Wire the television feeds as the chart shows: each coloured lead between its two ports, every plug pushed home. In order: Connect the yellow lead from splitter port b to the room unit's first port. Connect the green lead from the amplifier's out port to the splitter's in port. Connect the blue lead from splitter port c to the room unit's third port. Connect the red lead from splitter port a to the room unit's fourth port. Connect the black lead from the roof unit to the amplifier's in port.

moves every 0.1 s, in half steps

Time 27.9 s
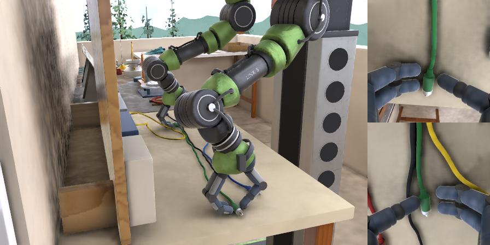C517 R489596556497600509408501461020t500481629i512518630m488518630e547501567 L524597411503600492596499528021t500519629i512482630m488481630e566501457

R499510499t500501500i500495500m500495500 L501502501t500496500i500505500
R500506500 L501504501m500505500
Ri500495500m500495500 Lt500495500i500505500m500505500
R500504500i500495500m500495500 L500504500i500505500m500505500
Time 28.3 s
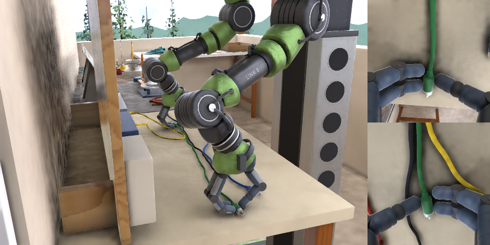C517 R489597556497600509408501461014t500482629i512512631m488512630e547501566 L524597412503600492596499528011t500515629i512487630m488487630e566501457

R500504500t500499500i500495500m500495500 Lt500496501m500505500
Ri500495500m500495500 Lt500502501i500505500m500499500
Ri500495500m500501500 Lt500498499i500502499m500503498
Ri500495500 Lt500490494i500507496m500508495
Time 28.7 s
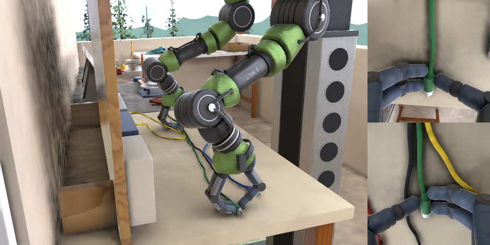C517 R489597555497600509408501461010t500481629i512506630m488509631e546501566 L524597411503600492596499528008t500514629i512490630m488488630e566501457

Rt500499501i500495500m500502500 Lt500484490i500511493m500513493
Ri500501500m500499500 Lt500484489i500512493m500513493
Rt500506497i500497497m500494497 Lt500485490
Rt500513493i500492494m500489494
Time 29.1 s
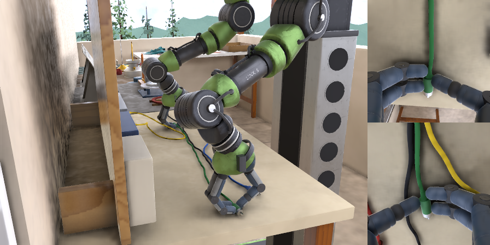C517 R489597556497600509408501461008t500482628i512505630m488509630e546501566 L524597411503600492596499528005t500512627i512490629m488488630e566501457

Rt500517489i500488492m500487492 Lt500486491
Rt500515491
hold
R497492500 L499494499
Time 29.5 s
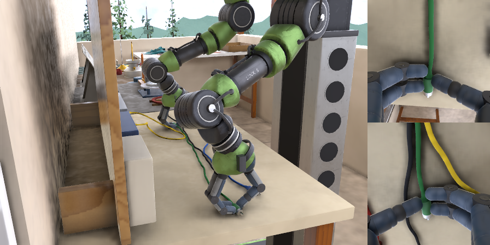C517 R489597555497600509408501461005t500484626i512505629m488508629e546501566 L524597411503600492596499528005t500512627i512490629m488488630e566501457

R492478497499498501500 L493484498
R482450492496498510500 L482470498
R472426485492494521500 L470458501500502500500
R462414475488484525500 L459452506501514504500
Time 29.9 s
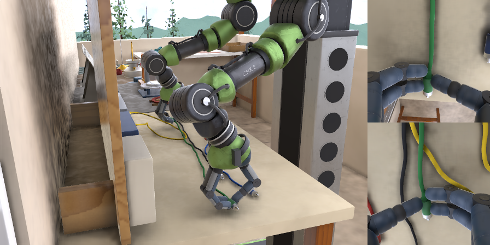C517 R486590554492599506409495459005t500484626i512505629m488508629e549500567 L521593411503600492596499528005t500511626i512490630m488488631e566501457

R456414462487472527500 L450454514503526506500
R456432451487462518500 L447460526505540509500
R460452444488456511500 L444466534507546510500
R465468440491454505500 L448472541508552512500
